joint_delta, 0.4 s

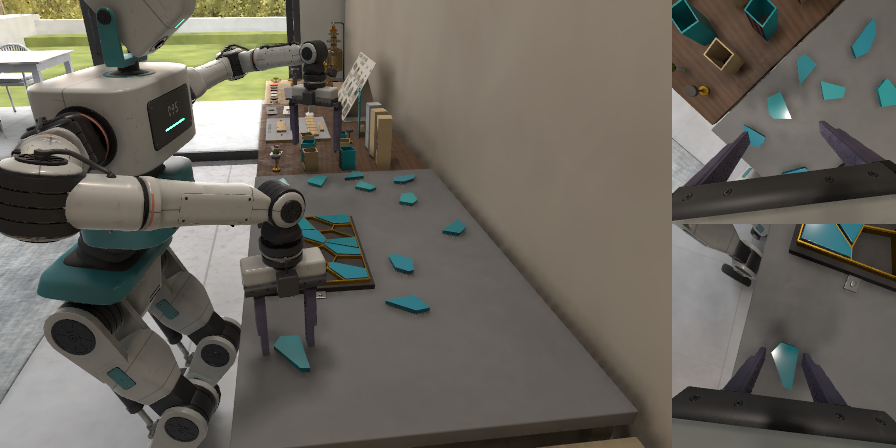R joints 107 62 -120 107 -87 74 112, 433 -325 20, 0 0 -100, 93 36 0, 66. L joints 114 80 -103 108 98 -99 96, 390 420 141, 0 0 -100, 93 -37 0, 128. Torso joints 298. Base. Camera 573 -956 568, -8 89 -45, 100 9 0

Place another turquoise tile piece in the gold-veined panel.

R500500500500500500500459 B500500500
